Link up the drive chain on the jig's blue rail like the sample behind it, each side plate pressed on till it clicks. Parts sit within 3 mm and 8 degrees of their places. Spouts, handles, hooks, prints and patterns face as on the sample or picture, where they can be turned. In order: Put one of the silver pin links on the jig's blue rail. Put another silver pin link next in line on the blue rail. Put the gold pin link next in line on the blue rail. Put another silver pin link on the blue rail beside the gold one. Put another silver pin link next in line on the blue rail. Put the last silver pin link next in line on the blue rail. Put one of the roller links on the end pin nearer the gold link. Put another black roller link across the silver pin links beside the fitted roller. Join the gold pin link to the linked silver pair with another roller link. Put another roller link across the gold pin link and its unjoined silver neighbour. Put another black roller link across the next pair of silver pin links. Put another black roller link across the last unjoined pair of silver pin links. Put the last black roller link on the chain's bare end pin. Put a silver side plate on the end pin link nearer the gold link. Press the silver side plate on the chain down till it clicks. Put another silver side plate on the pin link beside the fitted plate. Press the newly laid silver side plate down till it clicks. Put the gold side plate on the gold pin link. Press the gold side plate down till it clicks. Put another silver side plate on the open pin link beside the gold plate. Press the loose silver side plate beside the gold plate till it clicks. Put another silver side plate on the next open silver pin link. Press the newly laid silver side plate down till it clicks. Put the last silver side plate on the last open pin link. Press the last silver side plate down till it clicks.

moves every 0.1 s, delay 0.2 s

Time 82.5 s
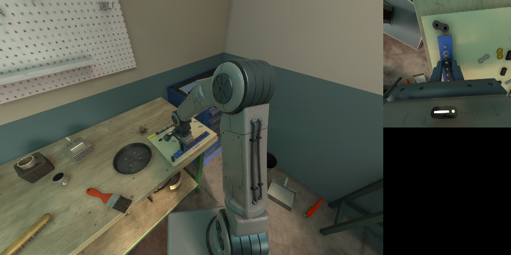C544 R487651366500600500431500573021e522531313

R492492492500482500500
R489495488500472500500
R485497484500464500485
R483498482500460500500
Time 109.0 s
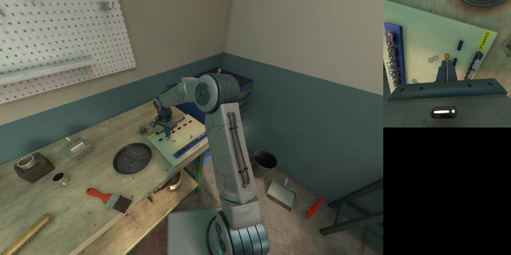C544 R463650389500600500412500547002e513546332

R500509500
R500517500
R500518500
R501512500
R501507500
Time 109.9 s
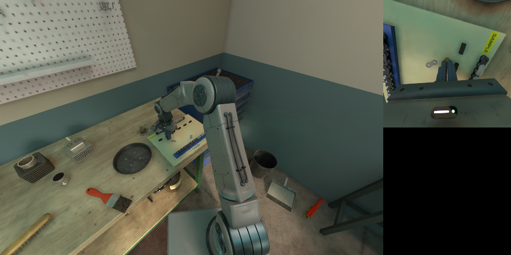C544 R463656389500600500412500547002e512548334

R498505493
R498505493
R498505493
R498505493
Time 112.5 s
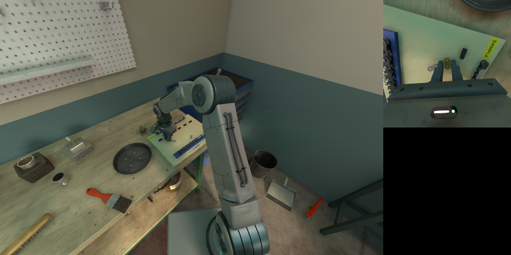C544 R462657386500600500411500546016e511547333

hold
R500499500
R500488500e506496498
R502476500
R512476499500503500500
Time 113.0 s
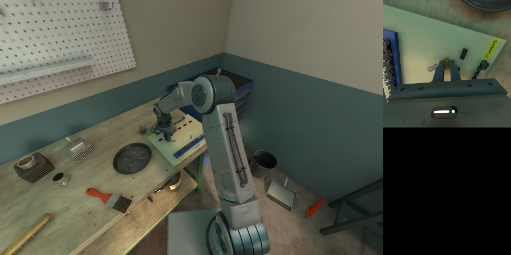C544 R463656386501600500411500546012e512546332

R523484497500506500500
R539490495500509500500
R552493493500512500500
R558497492500513500500
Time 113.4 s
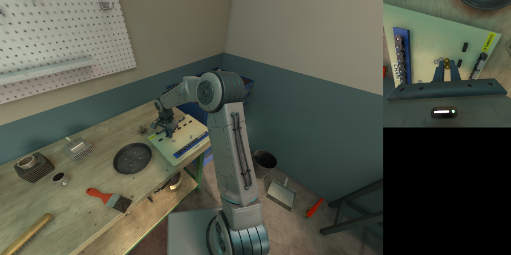C544 R469648385500600500414500551012e518540326

R558501493499513500500
R550503494499512500500
R540504495500510500500
R527504496500506499500
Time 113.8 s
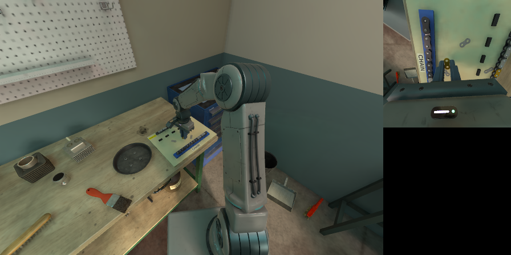C544 R493647382500600500425500566012e527534319

R515502498500503499500
R507501499
R502500499500501500500
hold
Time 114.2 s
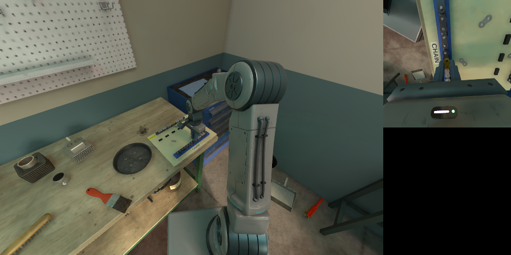C544 R503648381500600500431500572012e529533317

hold
R499502500
R499504500
R500505500
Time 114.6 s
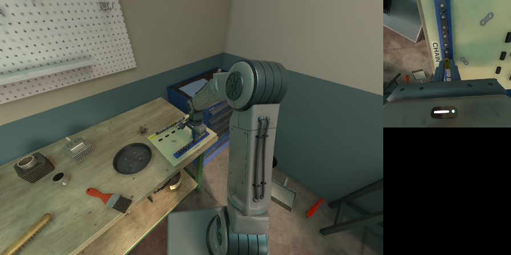C544 R503648381500600500432500573012e529533318

R500504500
R500504500
R500504500
hold
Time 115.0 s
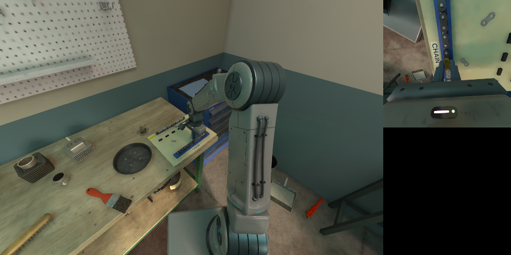C544 R503650381500600500431500573012e529534319

hold
hold
R500501500500500500510
R500501500500500500506
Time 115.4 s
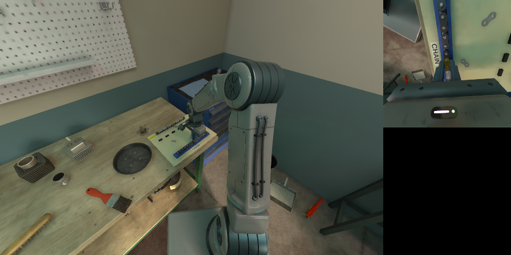C544 R503651381500600500431500573012e529534319

hold
hold
R500498500
R501495500
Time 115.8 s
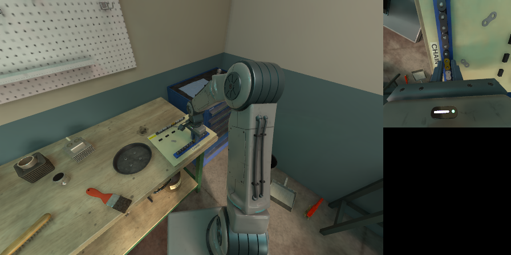C544 R503651381500600500431500573018e529534319

R501494500
R500496500
R500498501
hold
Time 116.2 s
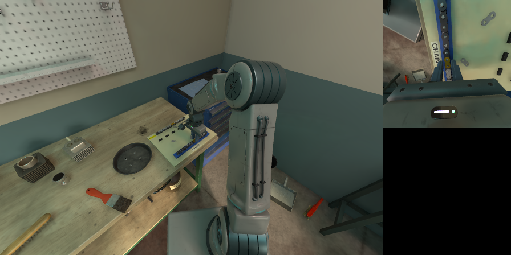C544 R503649381500600500431500573018e529533318

hold
R500500499500500500490
hold
hold
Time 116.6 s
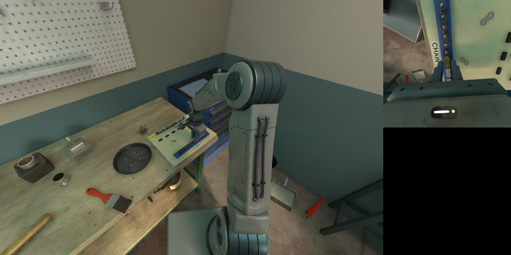C544 R503649381500600500431500573018e529533318

hold
hold
R500502500e504502503
R500505500
R500509500
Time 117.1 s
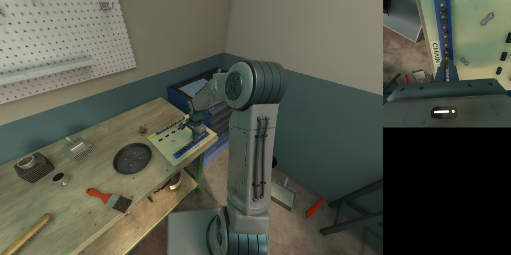C544 R503649381500600500431500573007e530533318

R500510500
R500513500
R500517500
R500518500
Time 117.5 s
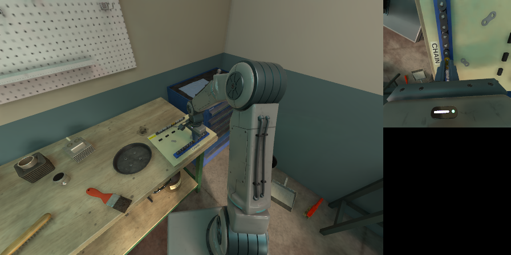C544 R503650381500600501431500573007e530534320

R500520500
hold
hold
R500511500
R500503500
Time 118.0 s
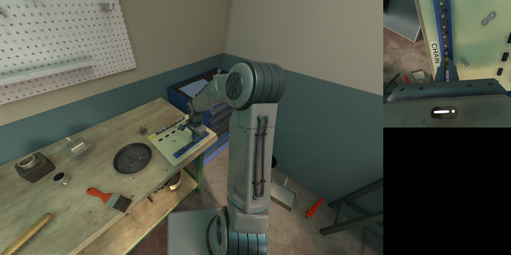C544 R503651382500600501431499573007e530534321

R500499500
R499497500500498500500
R498494504500491500500
R496493510500483500500
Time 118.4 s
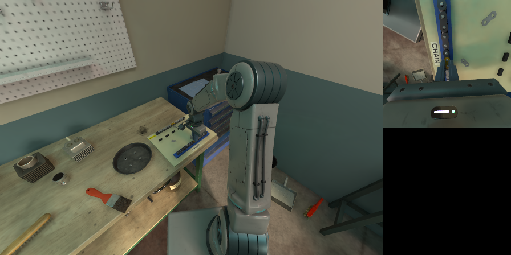C544 R503650381500600500431500573007e530534319

R493496516500474500500
R491500519500467500512
R490504519500467500500
R491506517501471500500
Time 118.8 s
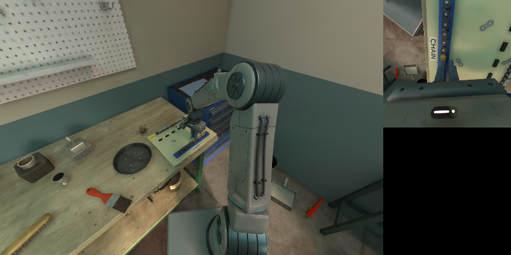C544 R501648386500600500413500549008e531537323

R494505512501479500500
R497503507500487500500
R499502503
hold
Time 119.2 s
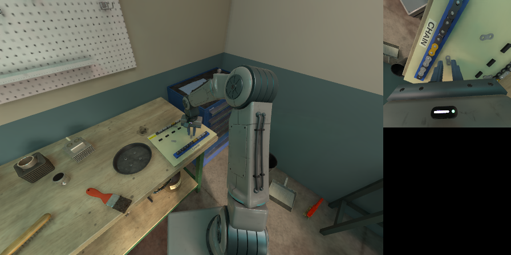C544 R498650392500600500401500514019e533541328

hold
hold
R500511500
R500520500
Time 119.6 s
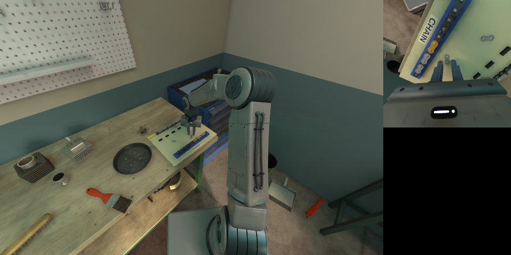C544 R498650392500600500401500511019e533541329

R500518500e503508509
R501509500500500500481e504505505
Re502501501
hold
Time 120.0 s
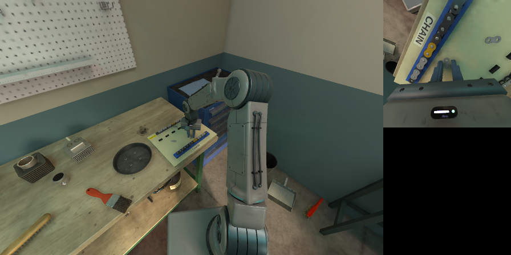C544 R498657392500600500401500511017e533544332

hold
R499499500
R499488500
R500476499500501500500
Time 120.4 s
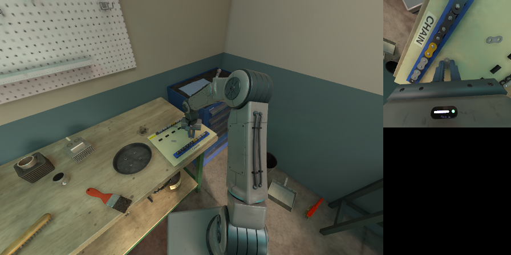C544 R498656392500600500401500511012e533544332

R500476492500508500500
R500484485500516500500
R499492477500526500500
R498496472500533500500
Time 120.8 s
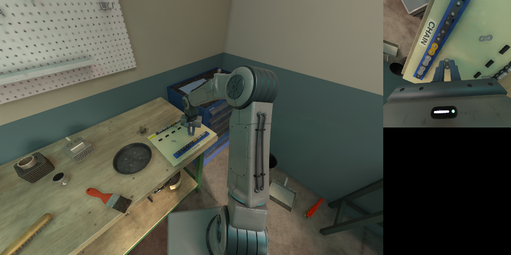C544 R497648389500600500403500523012e532539326

R499500471500534500500
R499502475500530500500
R500503482500521500500
R500502490500512500500
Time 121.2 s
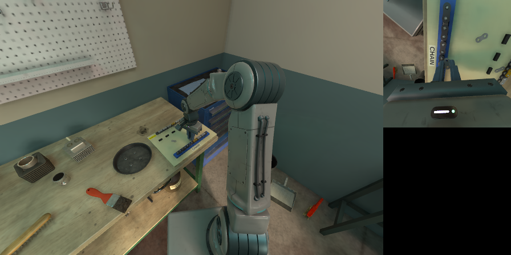C544 R497647378500600500423500564012e528533317

R500501496500506501500
R500500499
R500500500499500500500
R500500500
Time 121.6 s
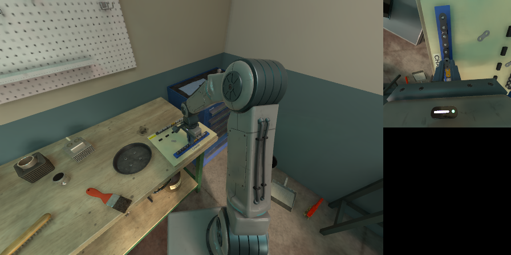C544 R497648375500600501432499573012e527532315

hold
hold
R500502500
R500504500
R500505500
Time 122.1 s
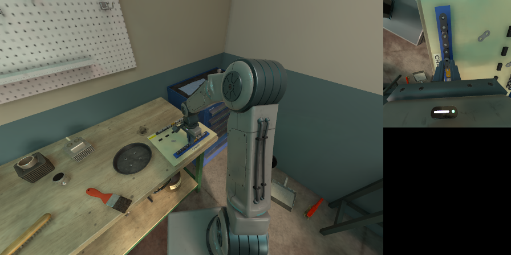C544 R497648375500600500431500573012e527532315

R500504500
R500504500
R500503499
R500502499
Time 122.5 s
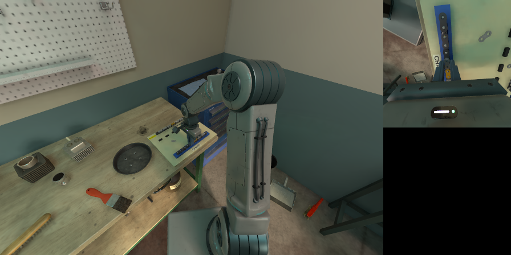C544 R497650375500600500431500573012e527532316

hold
hold
R500501500500500500510
R500501500500500500506
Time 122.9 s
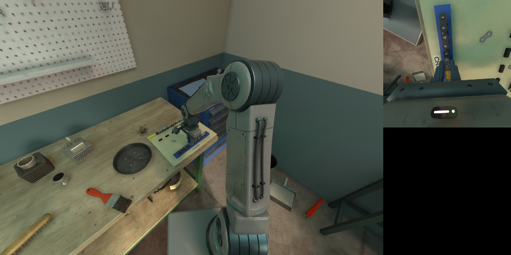C544 R497650375500600500431500573012e527533317

hold
hold
R500498500
R501495501
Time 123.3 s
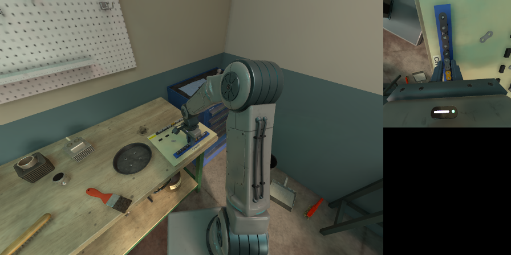C544 R497651375500600500431500573018e527533317

R501494501
R500496500
R500498500
R500499500
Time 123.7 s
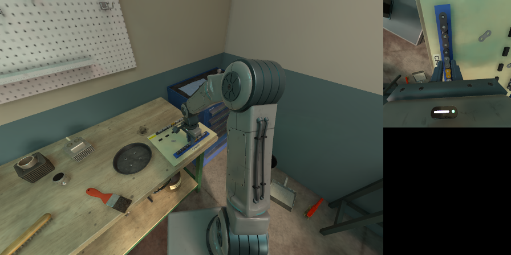C544 R497649375500600500431500573018e527532316

hold
R500500500500500500490
hold
hold
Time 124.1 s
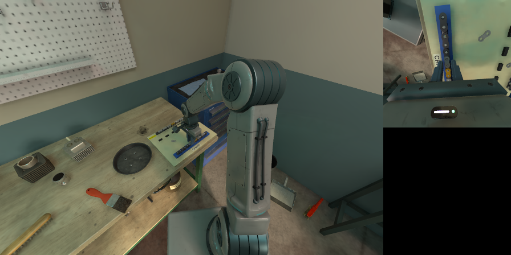C544 R497649375500600500431500573006e527532316

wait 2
R500503500
R500506500
R500508500
R500509499
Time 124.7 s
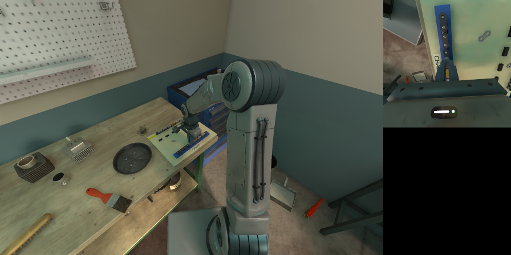C544 R497650375500600500431500573007e527532316

R500513499
R500517500
R500518500
R500520500
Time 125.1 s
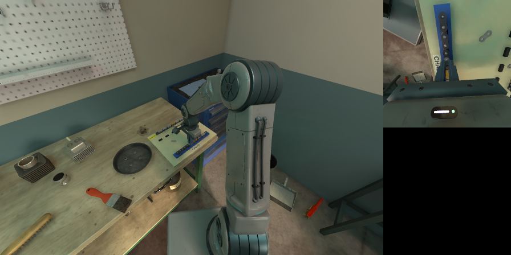C544 R496651376500600501431499573007e526533318

hold
hold
R500512499
R500504499
R500500499e504499499
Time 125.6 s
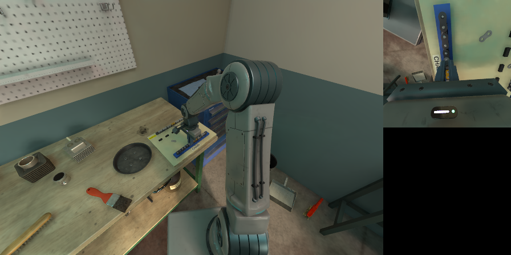C544 R496650376500600500431500573007e526533317

R499497500500501500500
R494493502500507500500
R485491505500514500500
R475493508500524500500
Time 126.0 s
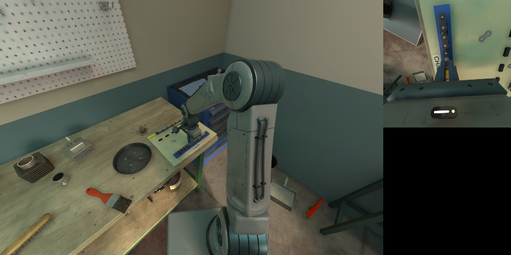C544 R496649375500600500434500575007e527532316

R468497511500532500512
R464501513500535500500
R464504512500535501500
R469506510500531501500
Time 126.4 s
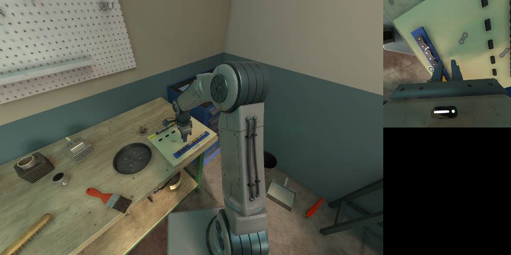C544 R483647380500600500471500596019e518535319

R475507509500526500500
R483506506501517500500
R491503503501510500500
R497501501
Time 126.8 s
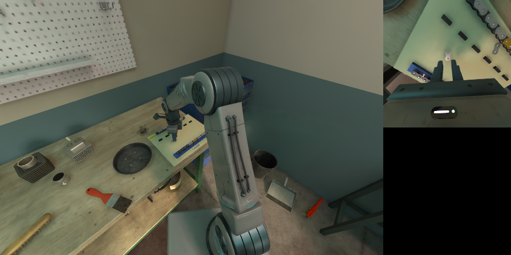C544 R472650384500600500508500600019e510539322

hold
hold
hold
R500511500
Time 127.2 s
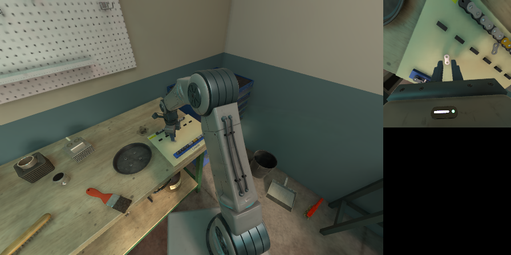C544 R471650384500600500512500599019e509539323

R500521500
R500518500
R500508499500500500481
R501502499
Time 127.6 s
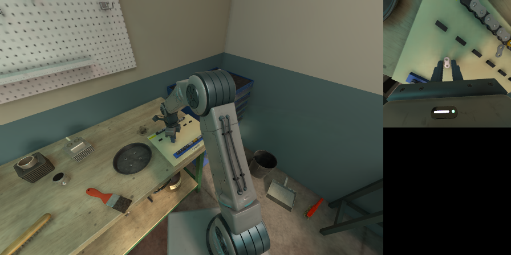C544 R472656384500600500512500599019e508542325

hold
hold
R500499500
R500488500e506496497
R501476499500499500500
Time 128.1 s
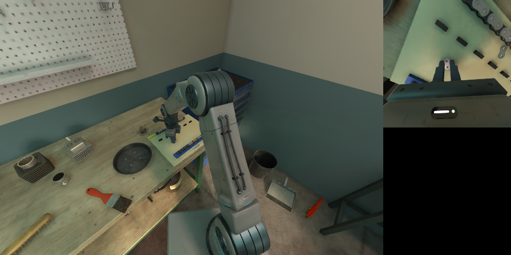C544 R471656384500600500512500599012e507542325

R506476496500493500500
R511485492500486500500
R518492486500476500500
R525494482500468500500
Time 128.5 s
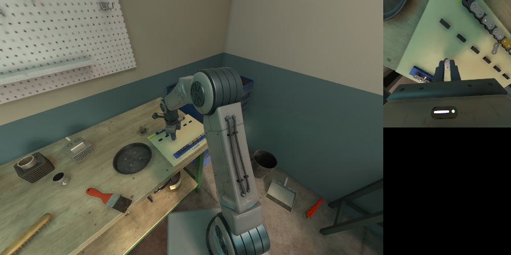C544 R474648382500600500502500600012e512538321

R527497479500465500500
R527501480499465499500
R523503483499469499500
R519503485500474500500
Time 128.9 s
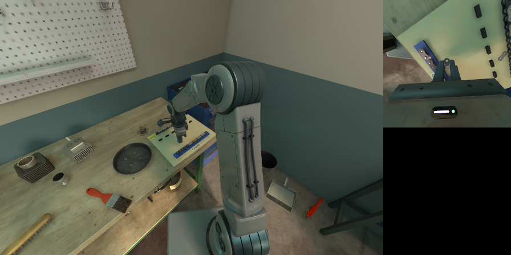C544 R484647374500600500455500589012e520532315

R513503490500483500500
R507501495500490500500
R502501498
hold
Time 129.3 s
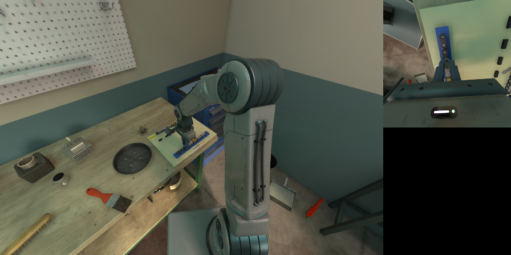C544 R490648370500600500432500573012e524530313

hold
hold
R500502500
R500504500
R500505500
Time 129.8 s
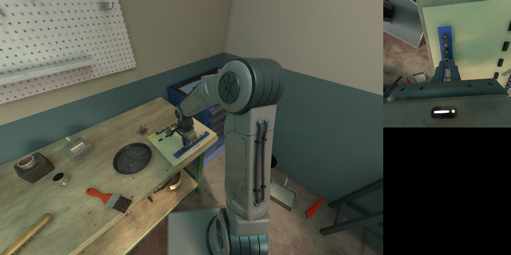C544 R490648369500600500431500573012e524530312

R500504500
R500504500
R500503500
R500502500
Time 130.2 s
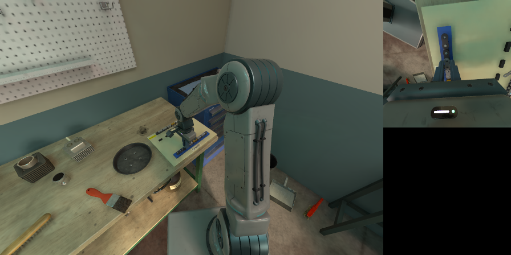C544 R490650369500600500431500573012e524531314

hold
hold
R500501500500500500510
R500501500500500500506
